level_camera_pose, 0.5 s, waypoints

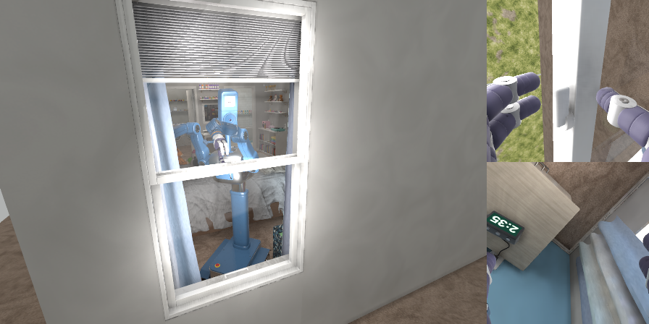R -524 458 1463, 0 100 0, 92 0 -39, 126, tips 0 -75 146, 12 74 147, -12 74 147. L -106 281 1094, 27 60 -75, -21 80 57, 50, tips 0 34 146, 12 -32 147, -12 -32 147. Camera 1700, -1 27 96, 100 3 0
R369614616500600500592500461126t500500500i500500500m500500500 L474570524527560425479580557050t500500500i500500500m500500500

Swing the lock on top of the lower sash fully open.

L474578521526559424481580556050
